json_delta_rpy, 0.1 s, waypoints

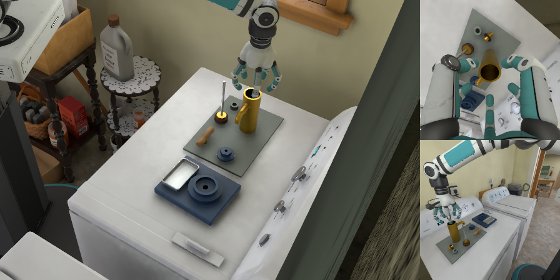R 773 132 199, 0 0 -100, 70 -71 0, 78, tips 0 -46 147, 44 -14 147, 28 38 146, -28 38 147, -45 -14 147. Base. Camera 790 -1041 1190, -8 68 -73, 98 17 5

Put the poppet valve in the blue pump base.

{"arm": {"position": {"x": 0.2, "y": -1.5, "z": -2.2}, "rotation": {"roll": -0.3, "pitch": 0.0, "yaw": -0.4}, "thumb": {"thumb_x": 0.0, "thumb_y": -0.1, "thumb_z": 0.0}, "index": {"index_x": 0.7, "index_y": 0.1, "index_z": -0.1}, "middle": {"middle_x": 0.2, "middle_y": 0.0, "middle_z": -0.1}, "ring": {"ring_x": -0.2, "ring_y": 0.0, "ring_z": -0.1}, "little": {"little_x": -0.7, "little_y": -0.6, "little_z": -0.2}}, "base": {"forward": 0.3, "left": 0.3, "turn_left": 0.0}}
